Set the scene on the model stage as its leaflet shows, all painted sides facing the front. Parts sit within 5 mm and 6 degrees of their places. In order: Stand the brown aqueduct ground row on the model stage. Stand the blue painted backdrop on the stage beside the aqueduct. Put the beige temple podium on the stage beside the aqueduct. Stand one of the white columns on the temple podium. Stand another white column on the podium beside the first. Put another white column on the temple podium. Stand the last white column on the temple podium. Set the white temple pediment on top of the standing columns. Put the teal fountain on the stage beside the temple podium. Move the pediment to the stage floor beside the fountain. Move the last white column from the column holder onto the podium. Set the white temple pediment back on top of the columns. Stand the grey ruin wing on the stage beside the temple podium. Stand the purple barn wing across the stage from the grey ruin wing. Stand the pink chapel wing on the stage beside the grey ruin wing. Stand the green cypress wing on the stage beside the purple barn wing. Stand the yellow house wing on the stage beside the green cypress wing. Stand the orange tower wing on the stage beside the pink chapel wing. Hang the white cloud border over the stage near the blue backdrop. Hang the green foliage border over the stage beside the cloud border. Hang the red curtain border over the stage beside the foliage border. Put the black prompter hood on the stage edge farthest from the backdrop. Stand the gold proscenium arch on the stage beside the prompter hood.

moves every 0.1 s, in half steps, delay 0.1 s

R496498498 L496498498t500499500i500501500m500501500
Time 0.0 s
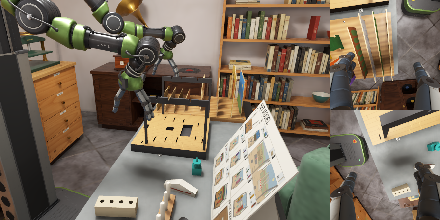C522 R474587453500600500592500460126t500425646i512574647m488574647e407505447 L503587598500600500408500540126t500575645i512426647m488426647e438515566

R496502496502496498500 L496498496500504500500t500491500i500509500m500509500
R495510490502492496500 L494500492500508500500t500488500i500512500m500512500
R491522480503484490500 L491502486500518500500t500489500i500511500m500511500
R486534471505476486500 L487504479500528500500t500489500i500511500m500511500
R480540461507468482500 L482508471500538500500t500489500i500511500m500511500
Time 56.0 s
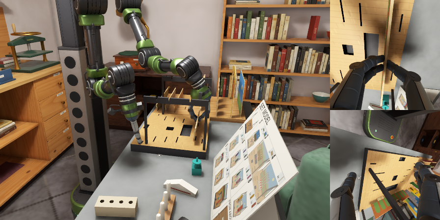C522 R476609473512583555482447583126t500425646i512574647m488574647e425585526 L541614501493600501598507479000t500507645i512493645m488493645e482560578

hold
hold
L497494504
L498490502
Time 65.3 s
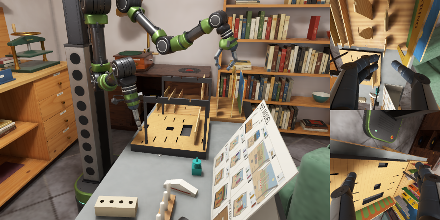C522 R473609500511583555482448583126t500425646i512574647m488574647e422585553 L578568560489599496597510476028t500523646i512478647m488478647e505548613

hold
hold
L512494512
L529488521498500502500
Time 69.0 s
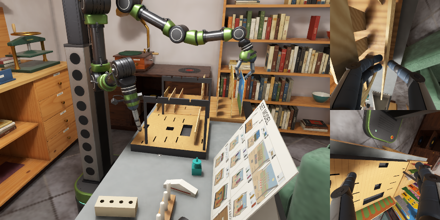C522 R473609500511583555482447583126t500425646i512574647m488574647e422585553 L611587583484598489597514478008t500513646i512488647m488488647e523533626

Lt500495500i500506500m500506500
Lt500495500i500506500m500506500
Lt500499499i500501499m500501499
Lt500489494i500508496m500508496
Lt500479487i500516491m500516491
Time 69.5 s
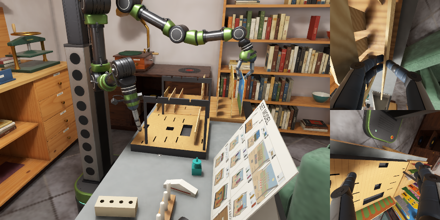C522 R473609500511583555482447583126t500425646i512574647m488574647e422585553 L611587583484598489597514478001t500510646i512492647m488492647e523533626

Lt500473483i500522488m500522488
L498488502
L496474501t500475485
L496454499
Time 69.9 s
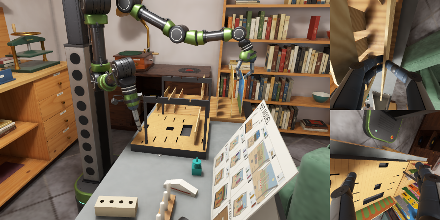C522 R473609500511583555482447583126t500425646i512574647m488574647e422585553 L611587583483598489597514478000t500507644i512493646m488493646e523533626

L495436495
L490424484500500502500
L484418471501500504500
L479428466501500506500
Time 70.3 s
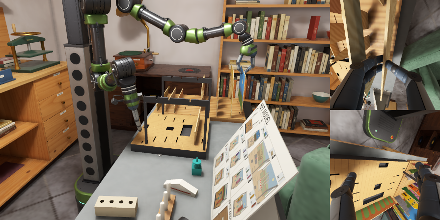C522 R473609500511583555482447583126t500425646i512574647m488574647e422585553 L611577581483598489597514478000t500507644i512493646m488493646e524531625

L482442471
L487464482
L493478493
hold
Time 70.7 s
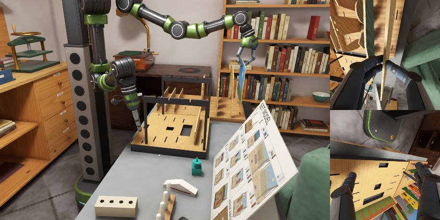C522 R473609499511583555482447583126t500425646i512574647m488574647e422585553 L608568576481598490596516478000t500507644i512493646m488493646e525527622

hold
hold
hold
R498492502e500494498 L498492502e502488500
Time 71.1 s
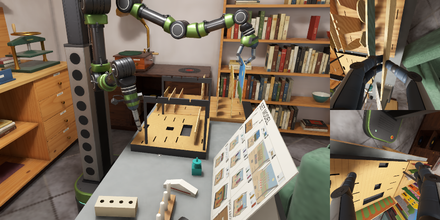C522 R473609500511583555482447583126t500425646i512574647m488574647e422585553 L608567576481598490596517478000t500507644i512493646m488493646e525527622

R498480502e500482498 L498480502e502476500
R498464502e500464498 L498462502t500476486e502460500
R498448502e503452496 L497448504e502446500
R498436502e503446494 L495434503e504438499
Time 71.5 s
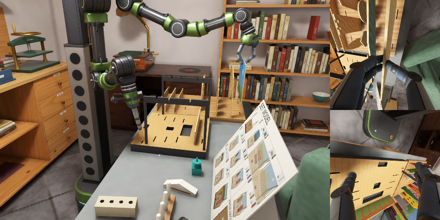C522 R473605500511583555482447583126t500425646i512574647m488574647e422580553 L608563576481598490596517478000t500507644i512493646m488493646e525522622

R498434502e503446494 L495434503e504438499
R500436502e503448494 L498434502e504438499
R500446502e503448496 L498444502e502442498
R500448502e500448498 L498446502e502442500
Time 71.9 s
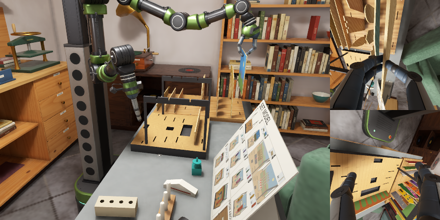C522 R473594500512583555482447583126t500425646i512574647m488574647e423571552 L608552576481598490596517478000t500507644i512493646m488493646e525512622

R498448502e500448498 L497448504e502442500
R498446502e500448498 L497446504e502442500
R498444502e500448498 L497444504e502442500
R498448502e500448498 L497446504e502442500
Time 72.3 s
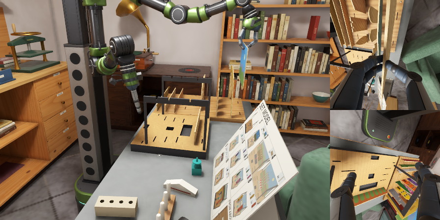C522 R473585499511583555482447583126t500425646i512574647m488574647e423562552 L608544576481598490596517478000t500507644i512493646m488493646e525504622

R498446502e500448498 L497444504e502442500
R497448504e500448498 L497446504e502442500
R497448504e500448498 L498446502e502442500
R498454502e500448502 L498454502e502446500
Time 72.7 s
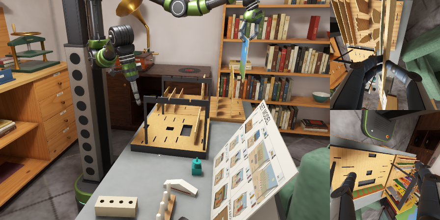C522 R473576499511583555482447583126t500425646i512574647m488574647e423553552 L608535576481598490596517478000t500507644i512493646m488493646e525495622

R498466502e498454502 L496466501e500454500
L495482503
hold
hold
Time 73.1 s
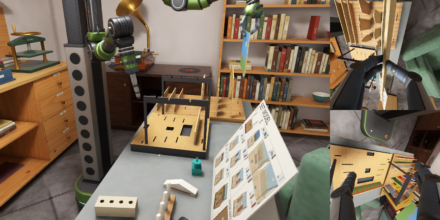C522 R473571499511583555482447583126t500425646i512574647m488574647e422547553 L608530576481598490596517478000t500507644i512493646m488493646e525490622

hold
hold
hold
hold
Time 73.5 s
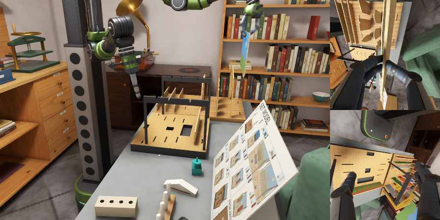C522 R473571499511583555482447583126t500425646i512574647m488574647e422547553 L608530576481598490596517478000t500507644i512493646m488493646e525490622

Lt500477487i500522488m500522488 B501494500
B502484500
B503473500
B503463500
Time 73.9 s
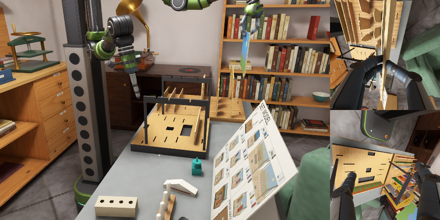C522 R473570495511583554482448583126t500425646i512574647m488574647e422547547 L608530572481598489596517478000t500507644i512493646m488493646e524490616

B504454500
B506447501
B507442501
B506439501
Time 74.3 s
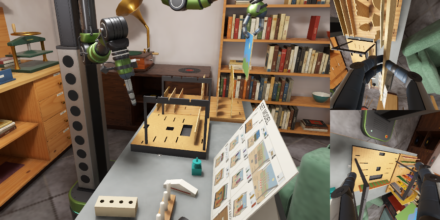C522 R470571473511583555481447583126t500425646i512574647m488574647e420547526 L605529550481598490596517478000t500507644i512493646m488493646e522490596

B506438500
L497496504 B506439500
B507442500
B506446501
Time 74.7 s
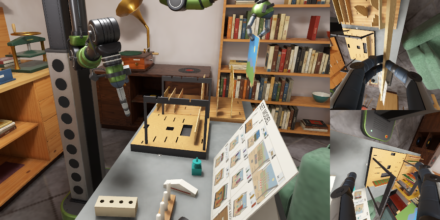C522 R468571448511583555481447583126t500425646i512574647m488574647e417547501 L603530525481598490596517479000t500507644i512493646m488493646e519490571

B505453500
B504461500
B503471500
B502481501
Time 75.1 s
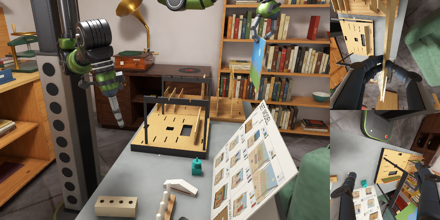C522 R467571431511583555481447583126t500425646i512574647m488574647e415547485 L601530507481598490596517479000t500507644i512493646m488493646e518490554

hold
hold
hold
hold
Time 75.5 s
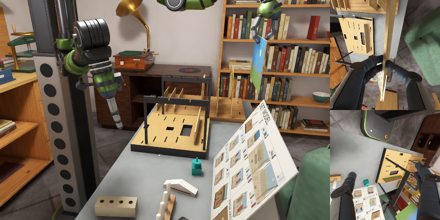C522 R466571430511583555481448583126t500425646i512574647m488574647e415547483 L601530507481598490596517479000t500507644i512493646m488493646e518490552

hold
hold
hold
hold
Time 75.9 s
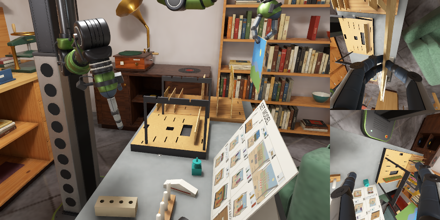C522 R466571429511583555481447583126t500425646i512574647m488574647e416547483 L601530506481598490596517479000t500507644i512493646m488493646e518489552

hold
hold
hold
hold
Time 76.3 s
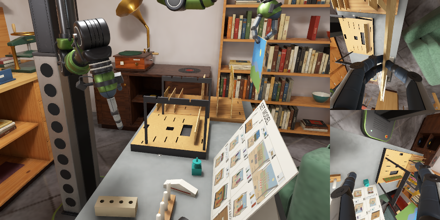C522 R466571430511583555481447583126t500425646i512574647m488574647e415547483 L601530507481598490596517479000t500507644i512493646m488493646e518489552

hold
L486504500
L470514497
L446532494500502500500
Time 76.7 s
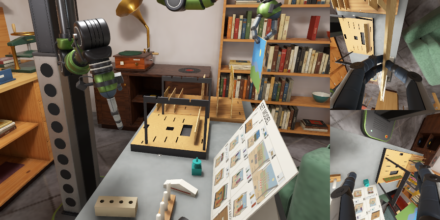C522 R466571429511583555481447583126t500425646i512574647m488574647e416547483 L600531506481598490596517479000t500507644i512493646m488493646e516492552

L429542491498502498500
L411556488498504498500
L399562486
L393568483t500478488i500522487m500523487
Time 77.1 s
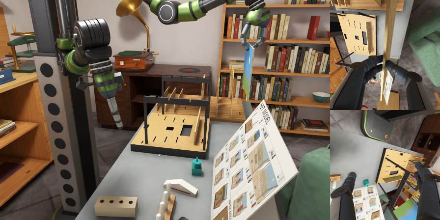C522 R466571430511583555481447583126t500425646i512574647m488574647e416547483 L586539504482598489596515477000t500507644i512493646m488493646e506508553

L391570483500502500500
L393572483500504500500
L395574487
L396576490500502500500
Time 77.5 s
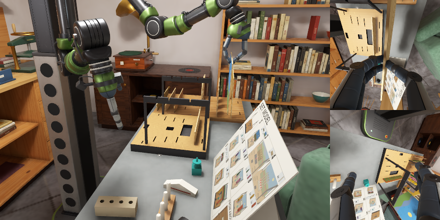C522 R466571429511583555481447583126t500425646i512574647m488574647e416547483 L568552501483598490596514476000t500508644i512493646m488493646e492523555

L400578492
L409582500500498500500
L420582504
L444580507502496502500
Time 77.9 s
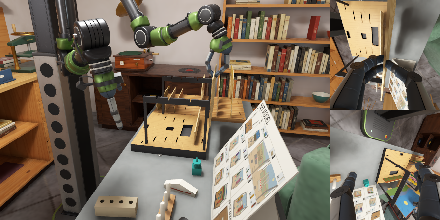C522 R466571429511583555481447583126t500425646i512574647m488574647e416547483 L552566500483598489596514476000t500508644i512493646m488493646e478533560

L468572507
L487558506
L495542503
L498522502
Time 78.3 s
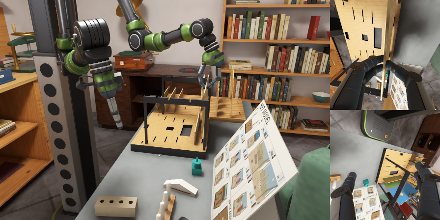C522 R466571429511583555481447583126t500425646i512574647m488574647e416547483 L548577500482598490596515478000t500508644i512493646m488493646e474536562

hold
hold
hold
hold
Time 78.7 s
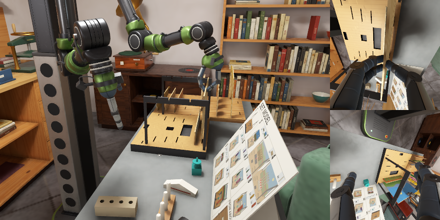C522 R466571429511583555481447583126t500425646i512574647m488574647e416547483 L548579500482598490596515477000t500508644i512493646m488493646e473536562

hold
L498500498498498500500
L499502496
L497504495498498500500
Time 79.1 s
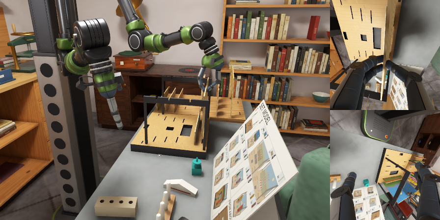C522 R466571429511583555481447583126t500425646i512574647m488574647e416547483 L548579500482598489596515478000t500508644i512493646m488493646e473536562

hold
hold
hold
hold
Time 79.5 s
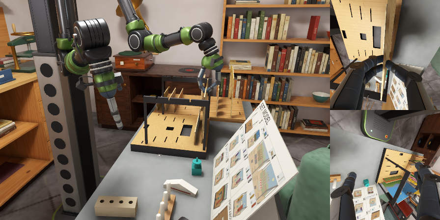C522 R466571429511583555481447583126t500425646i512574647m488574647e416547483 L548580499482598489596515478000t500508644i512493646m488493646e473536562

hold
L497500504
L497502504
L497504504
hold
